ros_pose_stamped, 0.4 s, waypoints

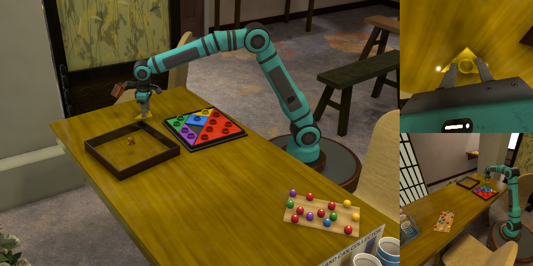R 743 -469 25, 0 0 -100, 76 65 0, 45. Base. Camera 1700 1205 1041, -53 -68 -51, -79 61 0
pose: {position: {x: 0.7426, y: -0.4690, z: 0.0246}, orientation: {x: 0.420, y: 0.907, z: -0.002, w: 0.000}}
gripper: {position: 0.0453}
base: {forward: 0.0000, left: 0.0000, turn_left: 0.000}

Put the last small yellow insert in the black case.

pose: {position: {x: 0.7424, y: -0.4684, z: 0.0265}, orientation: {x: 0.418, y: 0.908, z: -0.002, w: -0.001}}
gripper: {position: 0.0283}
base: {forward: 0.0001, left: 0.0001, turn_left: 0.000}
